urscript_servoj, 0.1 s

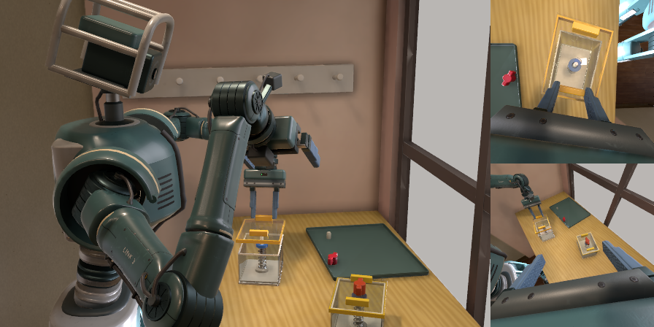R joints 61 59 -8 126 -69 91 -3, 356 -194 428, 38 70 -61, 91 -40 11, 110. L joints 71 83 -75 118 -75 80 -67, 350 312 148, -6 -34 -94, -99 17 0, 47. Torso joints 475. Base. Camera 270 -1183 684, 2 97 -25, 100 -3 -2
servoj([1.0655, 1.0377, -0.1403, 2.1993, -1.2049, 1.5855, -0.0571]) # right
rq_move(0) # right
servoj([1.2391, 1.4555, -1.3059, 2.0603, -1.3122, 1.3901, -1.1766]) # left
rq_move(147) # left
set_torso([0.475])
set_base([0.000, 0.000, 0.0000])

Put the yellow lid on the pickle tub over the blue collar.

servoj([1.2183, 1.4589, -1.3174, 2.0597, -1.3274, 1.3619, -1.1797]) # left
rq_move(160) # left
